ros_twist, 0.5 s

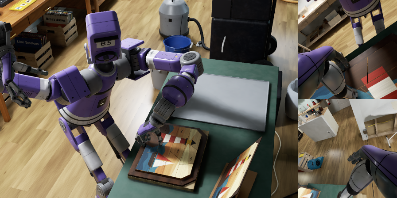R 326 -422 503, 62 53 -57, 40 -85 -35, 96, tips 15 -12 123, 21 106 124, 4 106 125, -13 107 122. L 410 -23 47, 17 8 -98, 86 47 19, 60, tips 15 -8 124, 23 -83 125, 6 -83 125, -10 -42 56. Base. Camera 1289 -814 1151, -60 54 -59, 69 72 -4

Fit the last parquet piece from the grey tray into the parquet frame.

right_twist: {linear: {x: 0.000, y: 0.000, z: 0.000}, angular: {x: 0.00, y: 0.00, z: 0.00}}
right_gripper: {position: 0.096}
right_thumb: {thumb_x: 0.000, thumb_y: 0.000, thumb_z: 0.000}
right_index: {index_x: 0.000, index_y: 0.000, index_z: 0.000}
right_middle: {middle_x: 0.000, middle_y: 0.000, middle_z: 0.000}
right_ring: {ring_x: 0.000, ring_y: 0.000, ring_z: 0.000}
left_twist: {linear: {x: -0.005, y: 0.002, z: 0.067}, angular: {x: -0.03, y: -0.01, z: 0.02}}
left_gripper: {position: 0.068}
left_thumb: {thumb_x: 0.000, thumb_y: 0.005, thumb_z: 0.000}
left_index: {index_x: 0.001, index_y: 0.000, index_z: 0.001}
left_middle: {middle_x: 0.000, middle_y: -0.004, middle_z: 0.001}
left_ring: {ring_x: 0.000, ring_y: 0.004, ring_z: 0.015}
cmd_vel: {linear: {x: 0.000, y: 0.000}, angular: {z: 0.000}}
